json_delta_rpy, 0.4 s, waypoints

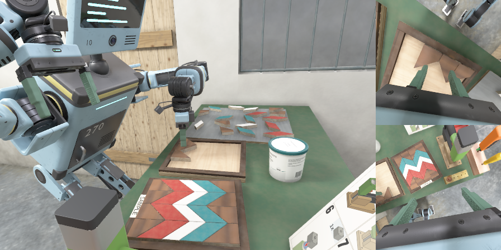R 399 -332 331, 33 -8 -94, -1 -100 8, 110. L 451 59 77, -3 -1 -100, -43 90 0, 51. Base. Camera 814 -640 444, -41 84 -36, 91 41 -7

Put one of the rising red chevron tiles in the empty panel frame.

{"right": {"position": {"x": 0.0, "y": 0.1, "z": 0.3}}, "left": {"position": {"x": 41.7, "y": 90.3, "z": 0.6}, "rotation": {"roll": 1.0, "pitch": -0.3, "yaw": 26.1}}}
